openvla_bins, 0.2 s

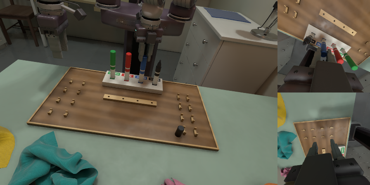R -269 -143 532, -13 75 65, -2 -66 75, 45. L 23 -143 627, -12 75 65, -97 5 -24, 22. Base. Camera 465, 12 -74 -66

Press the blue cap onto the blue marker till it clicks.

128 128 128 128 128 128 121 129 124 125 128 128 128 1 128 128 128
